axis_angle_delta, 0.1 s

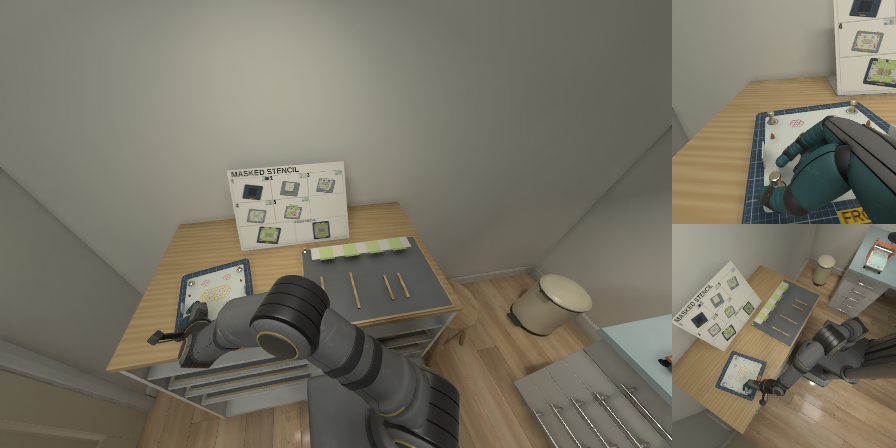R 376 517 34, 20 74 -64, 97 -26 0, 14, tips 13 20 104, 13 58 106, 6 36 62. Base. Camera 21 146 660, 73 -13 -68, -17 -99 0

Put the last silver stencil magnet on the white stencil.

position: 0.0 0.0 0.1; gripper: 1.5; thumb: 0.0 0.0 0.0; index: 0.0 0.1 0.0; middle: 0.0 0.0 0.0
base: 0.0 0.0 0.0
